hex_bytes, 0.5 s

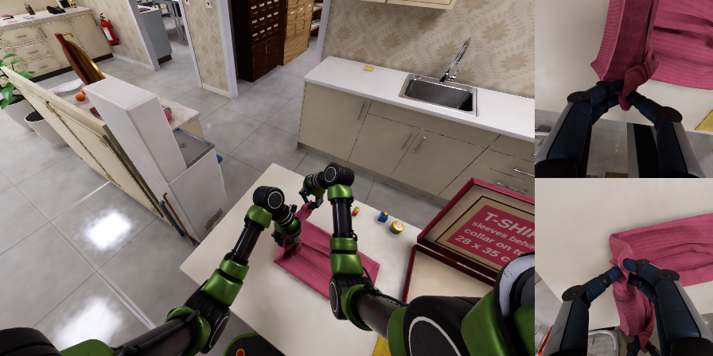R 177 734 498, 0 100 0, 75 0 -66, 1, tips 0 -12 144, 12 6 145, -12 7 146. L 66 733 331, 0 100 0, 89 0 -45, 0, tips 0 8 144, 12 -8 147, -12 -10 147. Base. Head -6 49. Camera 937, 0 75 66, 100 0 0

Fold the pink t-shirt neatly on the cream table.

80E8078068057FC800FFF80080080080080080080080080080C80A8038067FD800FFF8008008008008008008008008003FC339807800800
